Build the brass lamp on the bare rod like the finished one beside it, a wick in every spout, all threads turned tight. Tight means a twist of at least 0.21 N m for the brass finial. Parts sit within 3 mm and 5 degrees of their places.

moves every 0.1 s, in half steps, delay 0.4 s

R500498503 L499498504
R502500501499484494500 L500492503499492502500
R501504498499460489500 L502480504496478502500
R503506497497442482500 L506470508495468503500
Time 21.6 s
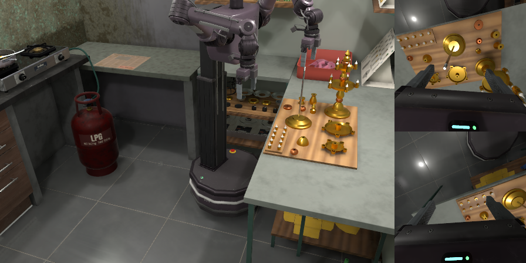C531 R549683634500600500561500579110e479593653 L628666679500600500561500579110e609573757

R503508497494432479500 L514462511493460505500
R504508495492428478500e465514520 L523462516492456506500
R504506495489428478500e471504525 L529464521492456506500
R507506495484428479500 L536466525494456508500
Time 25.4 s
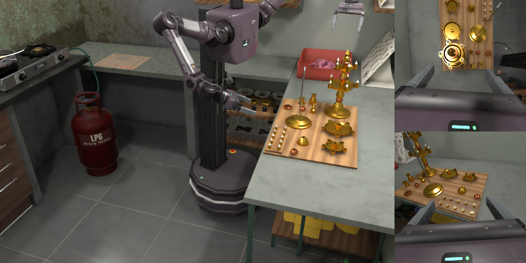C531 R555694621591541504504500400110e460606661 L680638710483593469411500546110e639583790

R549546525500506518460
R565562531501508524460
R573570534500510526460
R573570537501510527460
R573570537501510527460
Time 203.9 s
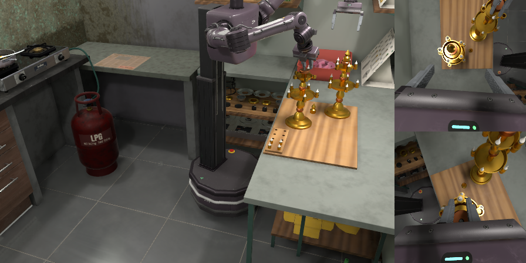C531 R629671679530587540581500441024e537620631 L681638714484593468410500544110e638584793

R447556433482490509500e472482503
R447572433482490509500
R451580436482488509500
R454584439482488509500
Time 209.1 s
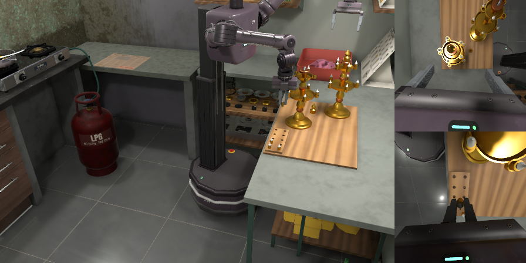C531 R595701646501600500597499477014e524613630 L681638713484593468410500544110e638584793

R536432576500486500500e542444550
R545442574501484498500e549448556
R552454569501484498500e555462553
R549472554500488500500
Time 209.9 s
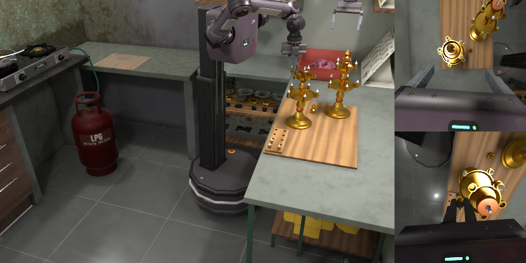C531 R610673678500600500600500497014e540586649 L681638714484593468410500544110e638584793

hold
hold
hold
R497500497
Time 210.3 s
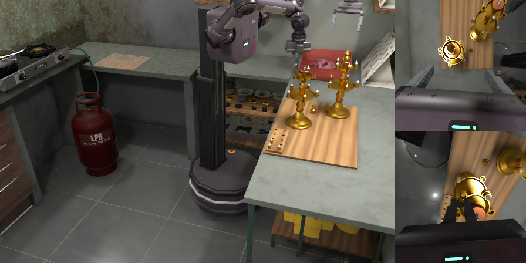C531 R615672681500600500600500499014e546585653 L681638714484593468410500544110e638584793

R495500496
hold
hold
hold
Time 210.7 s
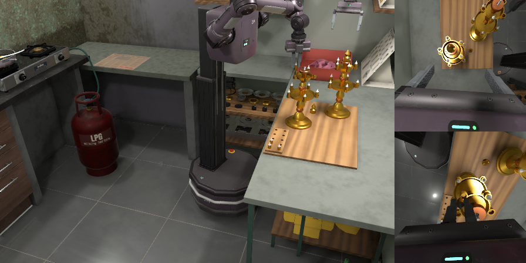C531 R615672681500600500600500499014e545586653 L681638714484593468410500544110e638584793

hold
R507498504
R513498506
R509508505
R500518503
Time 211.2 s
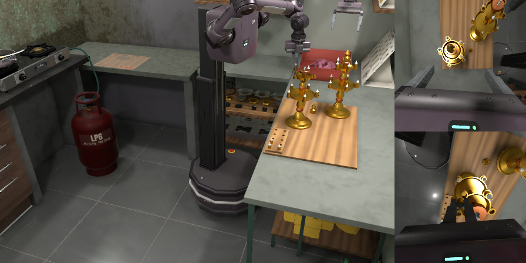C531 R614672681500600500600500499014e545586653 L681638714484593468410500544110e638584793

R497522500
R497520500500500500510
R497514500
R497510500
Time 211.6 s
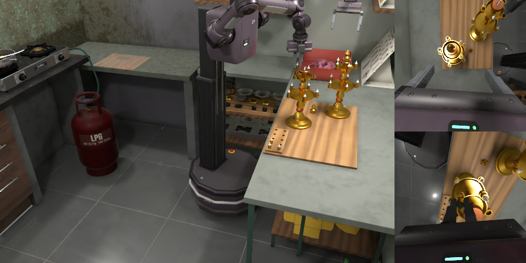C531 R617673682500600500600500499014e547586654 L681638714484593468410500544110e638584793

hold
hold
hold
hold
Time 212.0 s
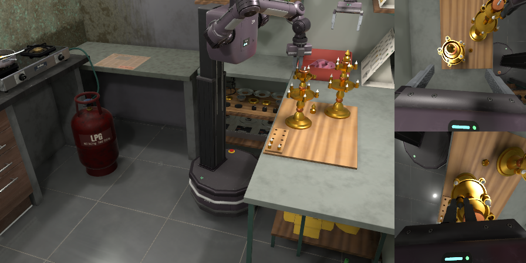C531 R617677682500600500600500499014e549588653 L681638714484593468410500544110e638584793

hold
hold
R497476500
R496454499
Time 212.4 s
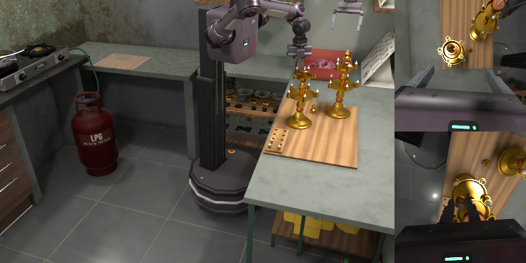C531 R617678682500600500600500499024e549588653 L681638714484593468410500544110e638584793

R493446496
R489452488500502500503
R477474471500506500500
R463500451500512500505
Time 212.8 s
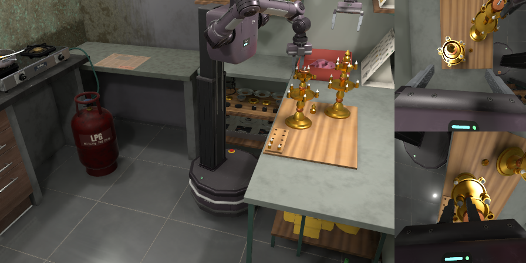C531 R617674682500600500600500499024e548587653 L681638714484593468410500544110e638584793

R451526434500514500500
R444546423500514500500e452524458
R446562421500514500500
R449568427500512500500
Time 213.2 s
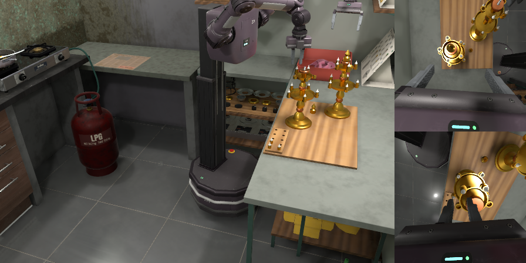C531 R613667677500600500600500496029e543584654 L681638714484593467410500544110e638584793

R452572429500510500500
R455576432500510500500
R457580436500510500500
R460582438498508499500e477556468
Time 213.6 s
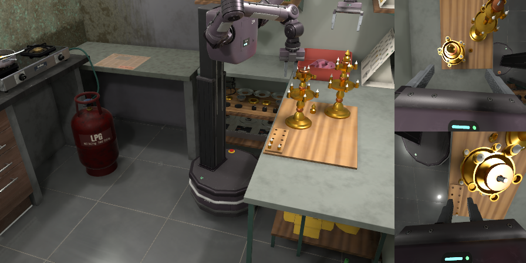C531 R602678661500600500599500485029e532589644 L681638714484593468410500544110e638584793

R463584438497508500500e481560469
R463586441499506502500e480566471
R466588444500506500500e480572473
R466590446498506499500e484572479
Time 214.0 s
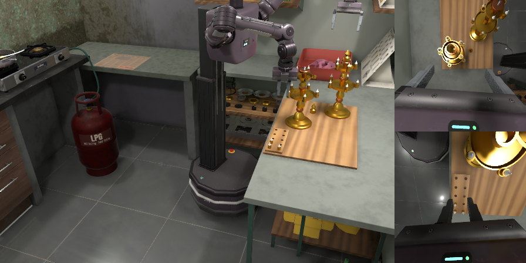C531 R593695646500600501598500478029e524599636 L681638714484593468410500544110e638584793

R470590449498506499500e487566484
R470586452498506499500e493554489
R477568462500506500500e498538493
R484546476500504500500e505528497
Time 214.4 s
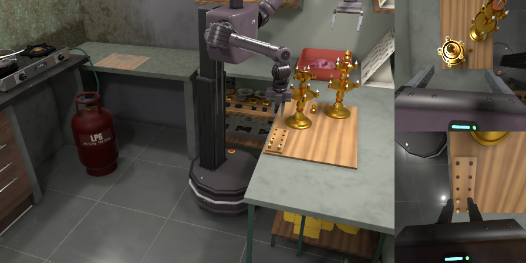C531 R585715632500600501596500473029e518614630 L681638714484593468410500544110e638584793

R490524490
hold
hold
hold
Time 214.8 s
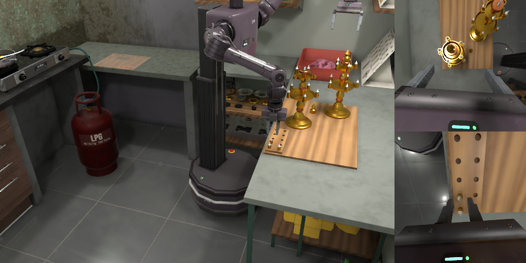C531 R580732623500600501595501469029e515625627 L680638713484593468410500544110e638583793

hold
hold
R500498503
R501496506
hold
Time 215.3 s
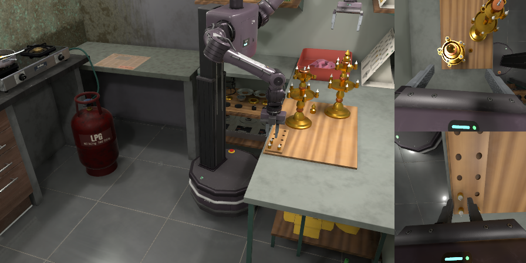C531 R579734622500600500595500469029e515627627 L681638714484593468410500544110e638584793

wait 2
R499516502
R499532502
R499538502
R499532502498500499470
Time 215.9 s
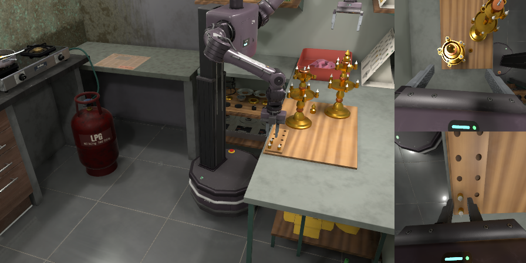C531 R579734622500600500595500469029e515627627 L681638714484593468410500544110e638584793

R499520502
R499508502
R500502503
hold
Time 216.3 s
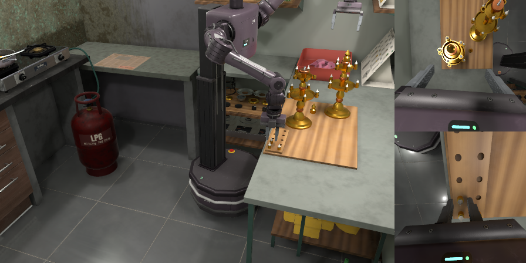C531 R579740622500600501595500469029e517629627 L681638714484593468410500544110e638584793

hold
hold
hold
hold
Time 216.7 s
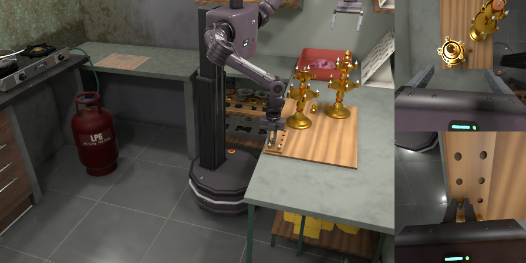C531 R579743622500600500595500469015e518631627 L680638714484593468410500544110e638584793

R499482502
R500464503500502500500
R512446507500508500500
R523434513500514500500
R537424521500520500500
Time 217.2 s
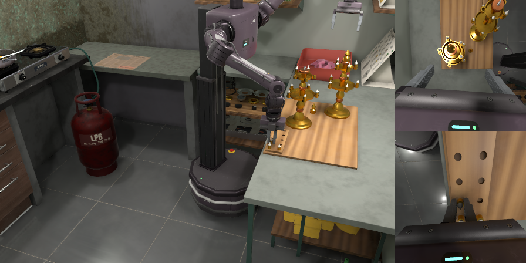C531 R579743622500600500595500469014e518631627 L681638714484593468410500544110e638584793

R548420527500526500500
R557418529500528500500
R560420531502528501500
R560422534502530501500e561464514
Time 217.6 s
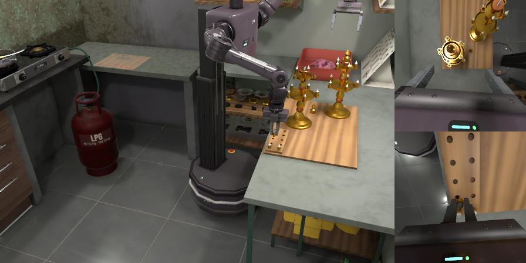C531 R583730624501600500592499462015e516627627 L680638714484593468410500544110e638584793

R560424537500528500500e562454520
R560424537498528499500e561448527
R560426537500528500500e563444534
R561426540500526500500e562442541
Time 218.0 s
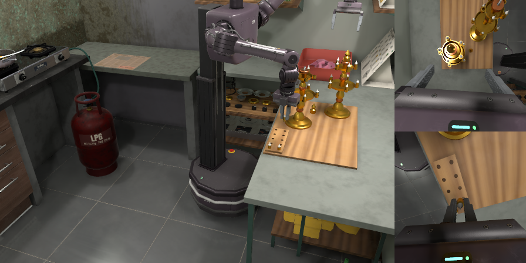C531 R596713630500600501582500443015e524621628 L681638714484593468410500544110e638584793

R561428542500526500500e563444547
R560432547500526500500e560448552
R559434551500524500500e559456554
R558436556500524500500e557462557
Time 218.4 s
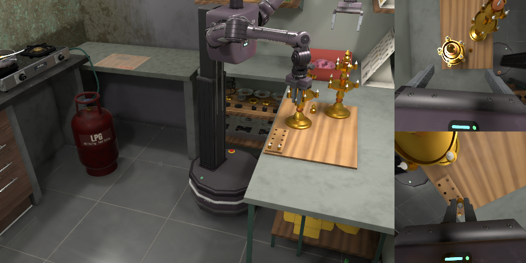C531 R609697638500600500568500427015e536610633 L681638714484593468410500544110e638584793

R556440561500526497500e554462563
R548452568498526499500e548470561
R538466570500524500500e543484551
R524482559501520498500e532490537
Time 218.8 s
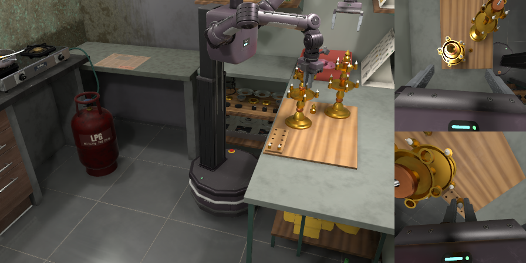C531 R623682648500600500553500415015e548598644 L681638714484593468410500544110e638584793

R514492543501516498500e520492527
R502498523e513496516
hold
hold
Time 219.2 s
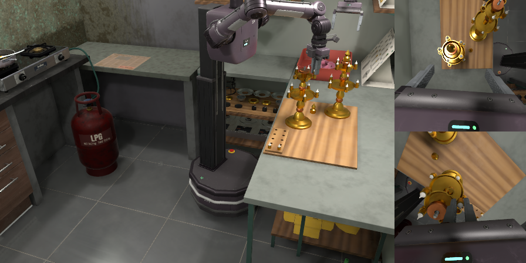C531 R634673663500600500536500407015e557591657 L681638714484593468410500544110e638584793

hold
hold
hold
R494500498
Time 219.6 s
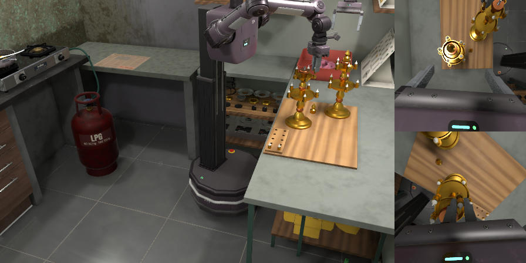C531 R635672667500600500531500405015e559589660 L681638714484593468410500544110e638584793

hold
hold
R496498499
hold
hold
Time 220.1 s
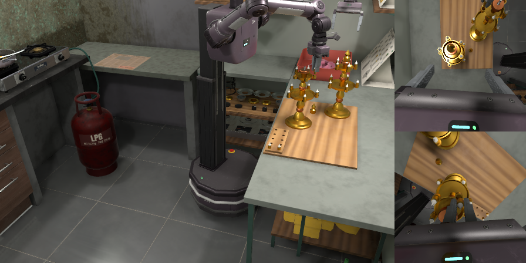C531 R635672667500600500531500405015e559589660 L681638714484593468410500544110e638584793

R496500505
R495502509
R496508507
R497516503
R497520500
R496520499500500500510
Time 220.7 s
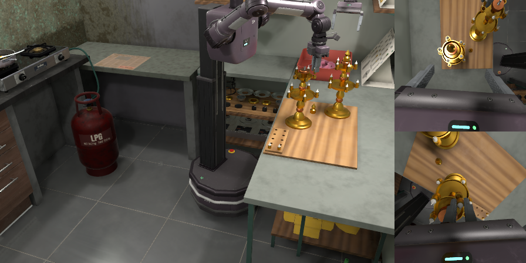C531 R635672667500600500531500405015e559589660 L681638714484593468410500544110e638584793

R496514499500500500509
R497508500
hold
hold
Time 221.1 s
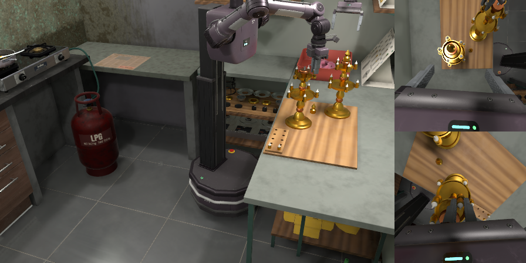C531 R635676668500600500531500405015e560591659 L681638714484593468410500544110e638584793

hold
hold
hold
R496478499
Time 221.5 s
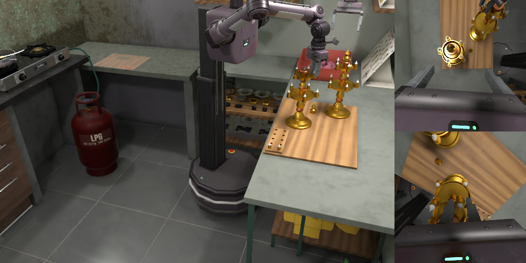C531 R635678668500600500531500405025e560592658 L681638714484593468410500544110e638584793

R494454501500500500503
R494440498
R489440491500500500504
R478462479
R467490465
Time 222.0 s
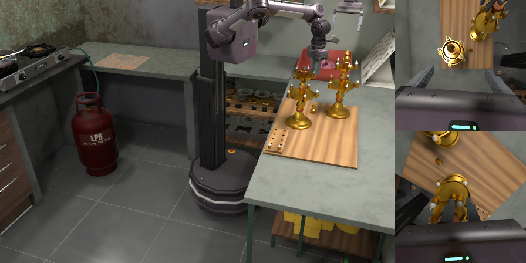C531 R635675668500600500531500405024e560591659 L681638714484593468410500544110e638584793

R454520446
R445542434
R442558432
R443564434500500500503
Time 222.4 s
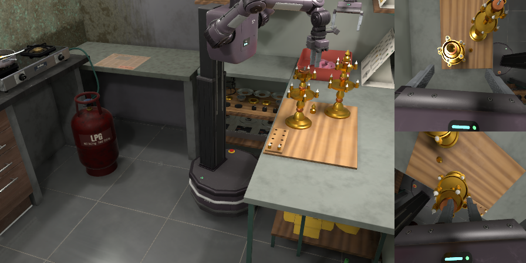C531 R632665665500600500531500405028e556586661 L681638714484593467410500544110e638584793

R444568439
R446572440
R447574441e470546457
R450574441e472550459
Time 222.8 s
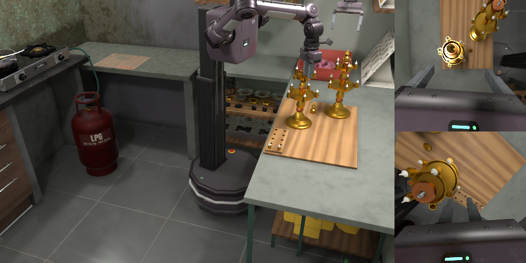C531 R621675651500600500531500405028e547589650 L681638714484593468410500544110e638584793

R452576442e471558460
R451576444e469564462
R451576446e473564467
R454576446e475558474
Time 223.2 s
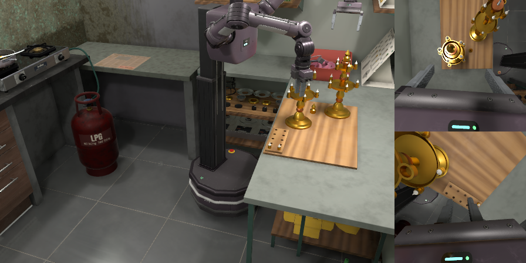C531 R609691637500600500531501405031e538597640 L681638714484593468410500544110e638584793

R454580446e479562478
R455580447e477562481
R455578450e483558486
R459574453e485552490
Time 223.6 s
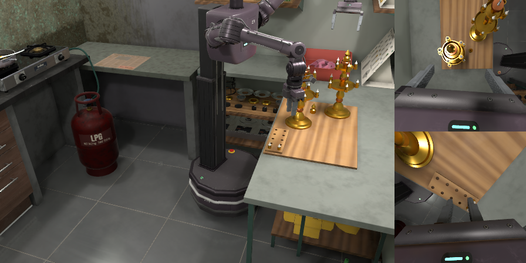C531 R599708625500600501531501405031e530610632 L681638714484593468410500544110e638584793

R467560462e492544494
R476540475
R489520488
hold
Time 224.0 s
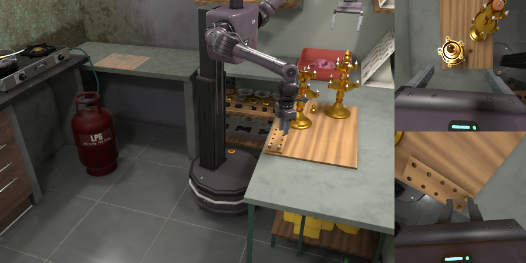C531 R589726613500600501531501405031e524623628 L681638714484593468410500544110e638584793

hold
hold
hold
hold
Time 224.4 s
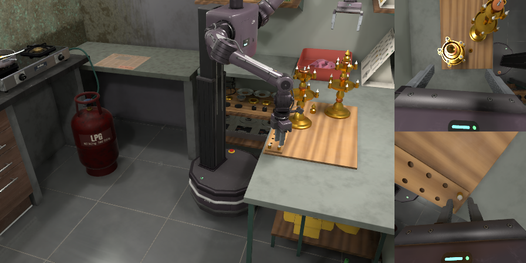C531 R585735607500600501531501405031e522629627 L680638713484593468410500544110e638584793

R499498504
R501496506
R502496504
hold
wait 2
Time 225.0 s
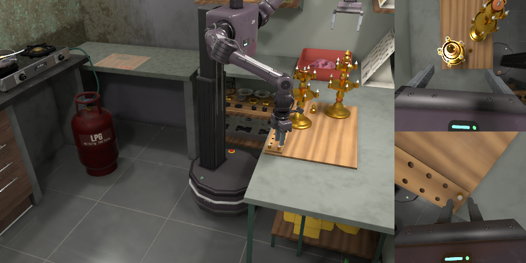C531 R585734608500600500531500405031e522629627 L681638714484593468410500544110e638584793

R499516502
R499532502
R497536503
R497532503498500499469
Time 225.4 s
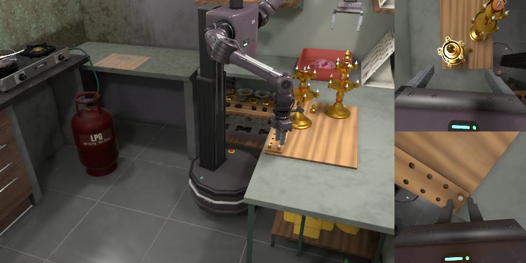C531 R586734608500600500531500405031e522629627 L681638714484593468410500544110e638584793

R499520502
R499508502
hold
hold
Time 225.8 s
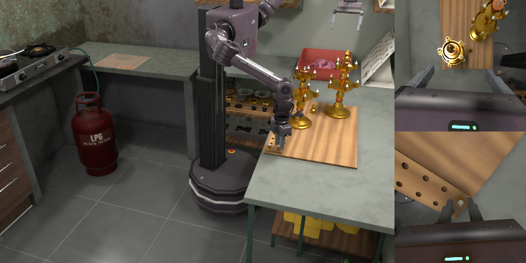C531 R586741608500600500531500405031e524632627 L681638714484593468410500544110e638584793

hold
hold
hold
hold
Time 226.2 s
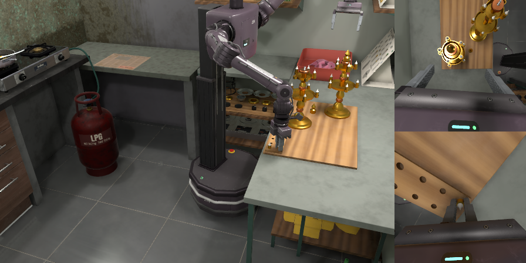C531 R586743608501600500531500405015e524633627 L680638714484593468410500544110e638584793

R499482502
R501462506
R506442518500502500500
R510428532
R516418544
R519414555
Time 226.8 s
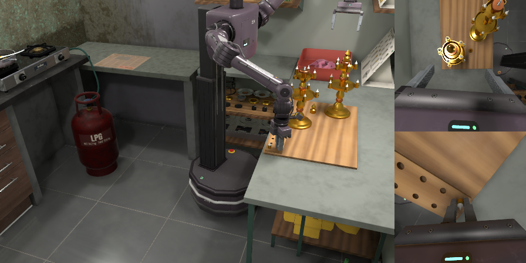C531 R586742608500600500531500405015e524633627 L681638713484593468410500544110e638584793

R522414562502502501500e511462506
R523416563
R525416564e522456511
R525418564e528446516
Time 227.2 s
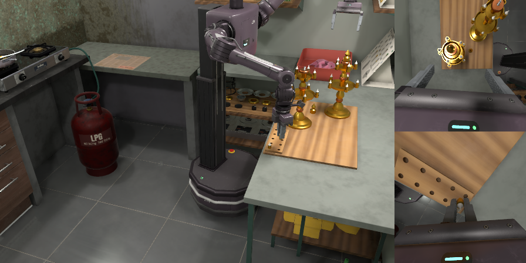C531 R588727614501600500530499405015e520627627 L680638714484593468410500544110e638584793

R525418564e529438521
R526420566e532434527
R528422567500500500500e534434531
R529422568e533432538
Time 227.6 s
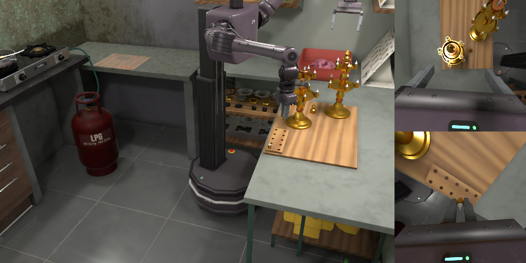C531 R593709627500600500529500404015e522618629 L681638714484593468410500544110e638584793

R530426571e535440539
R531430572500498500500e536442545
R533440576e540452543
R533450576e541460544
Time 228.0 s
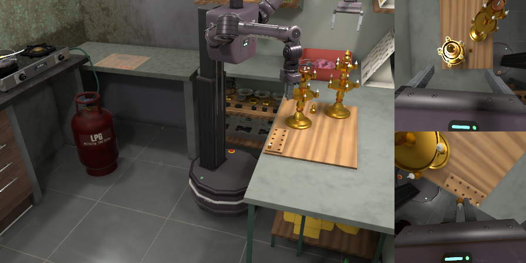C531 R599691641500600500529500404015e527604634 L681638714484593468410500544110e638583793

R527470564e535468539
R519490549e528484526
R508498528e518496510
R499500507e509502502
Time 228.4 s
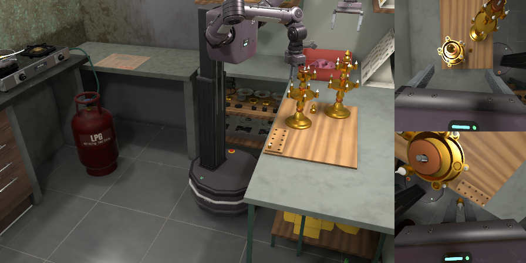C531 R607676657500600499530499404015e534591643 L681638714484593468410500544110e638584793

Re504502501
hold
R497500500500498500500
R499500504
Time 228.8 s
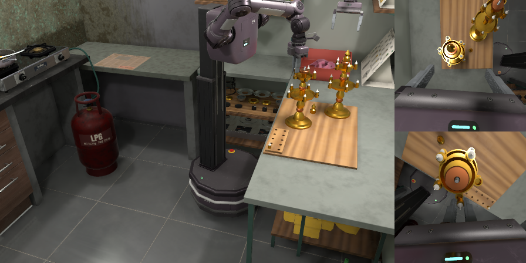C531 R612672668500600499530499405015e539586649 L681638714484593468410500544110e638584793

R501502506
R501510506
R499516502
R497518500
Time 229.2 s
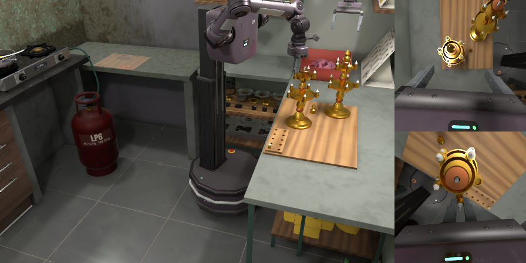C531 R611672668500600500530500405015e539586649 L681638714484593468410500544110e638584793

R497518500500500500510
R497514500500500500509
R497508500
hold
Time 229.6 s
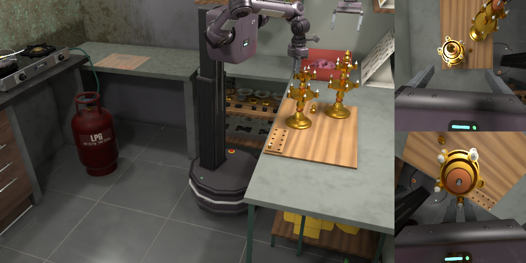C531 R612675669500600500531500405015e541587649 L681638714484593468410500544110e638584793

hold
hold
hold
hold
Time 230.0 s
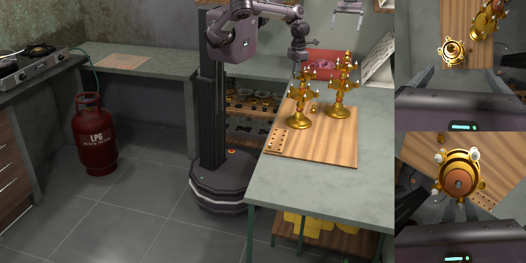C531 R612678669500600500531500405025e541589648 L681638714484593468410500544110e638584793

hold
hold
R496500499
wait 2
R497498500
hold
R497494500
